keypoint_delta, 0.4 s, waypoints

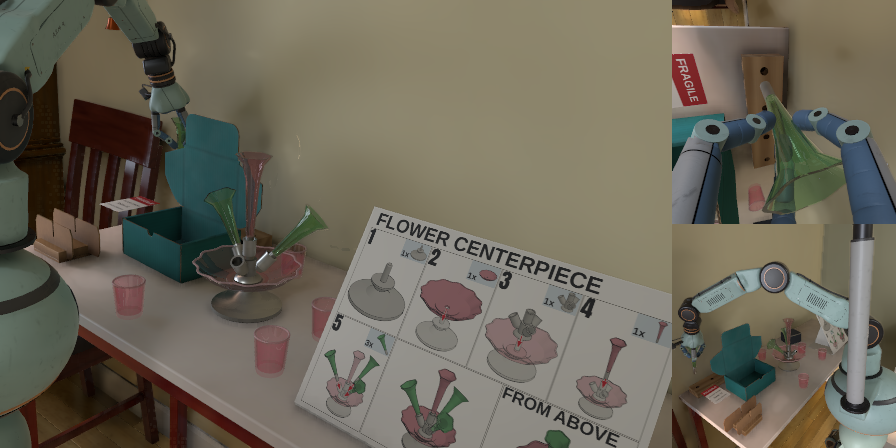R -355 312 1490, 23 95 24, 88 -30 36, 19, tips 0 -17 146, 15 9 146, -16 8 146. Base. Camera 1306, 3 31 95, 100 -9 0

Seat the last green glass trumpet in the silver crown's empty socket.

R502413436488497511468515479t500511494i485492492m513493493 B500500500
